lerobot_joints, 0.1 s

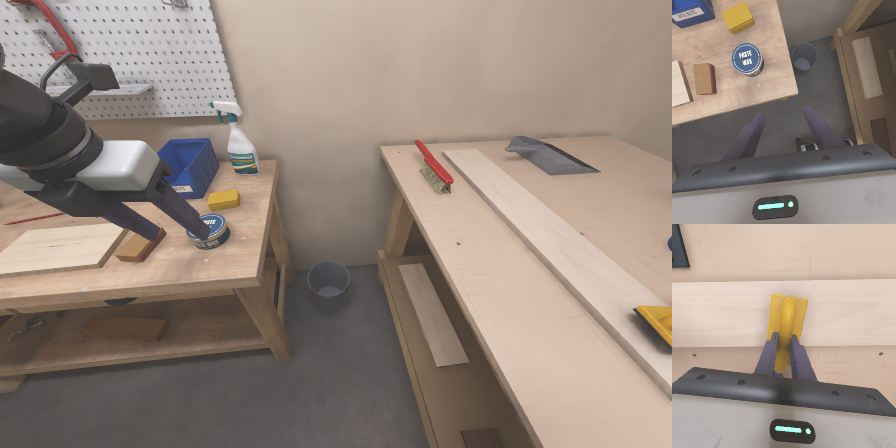R joints 68 100 -63 87 93 -96 -99, 305 -633 1018, -1 -1 -100, 100 -6 -1, 21. L joints 100 64 -72 127 94 -101 63, 406 259 1112, 31 0 -95, 0 -100 0, 74. Torso joints 400. Base. Head 0 44. Camera 152 0 1373, 72 0 -69, 0 -100 0
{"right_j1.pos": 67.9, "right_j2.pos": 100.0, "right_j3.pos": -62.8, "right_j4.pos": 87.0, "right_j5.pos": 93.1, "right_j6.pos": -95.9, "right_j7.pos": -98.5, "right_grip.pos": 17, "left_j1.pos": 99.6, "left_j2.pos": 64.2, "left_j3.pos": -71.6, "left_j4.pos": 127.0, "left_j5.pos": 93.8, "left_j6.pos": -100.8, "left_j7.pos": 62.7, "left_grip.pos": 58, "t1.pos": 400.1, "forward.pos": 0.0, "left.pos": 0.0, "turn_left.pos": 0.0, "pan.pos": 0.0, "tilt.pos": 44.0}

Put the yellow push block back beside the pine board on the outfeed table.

{"right_j1.pos": 66.4, "right_j2.pos": 100.6, "right_j3.pos": -65.3, "right_j4.pos": 87.8, "right_j5.pos": 93.7, "right_j6.pos": -91.9, "right_j7.pos": -98.3, "right_grip.pos": 12, "left_j1.pos": 99.6, "left_j2.pos": 64.2, "left_j3.pos": -71.6, "left_j4.pos": 127.0, "left_j5.pos": 93.8, "left_j6.pos": -100.8, "left_j7.pos": 62.7, "left_grip.pos": 58, "t1.pos": 400.2, "forward.pos": -0.2, "left.pos": 0.0, "turn_left.pos": 0.0, "pan.pos": 0.1, "tilt.pos": 43.9}
